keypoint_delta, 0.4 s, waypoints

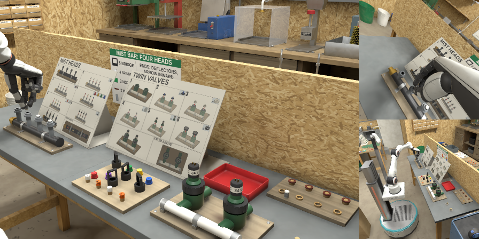R -596 444 1382, 2 100 4, 28 -4 96, 2, tips 21 55 176, 34 77 178, 9 79 177, -14 60 83, -31 58 75. Base. Camera 581, 0 35 94, 100 0 0

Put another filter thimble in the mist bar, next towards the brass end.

R502501499500501505498501496t500503499i499498500m500498499r500500501l500500501 B500500500
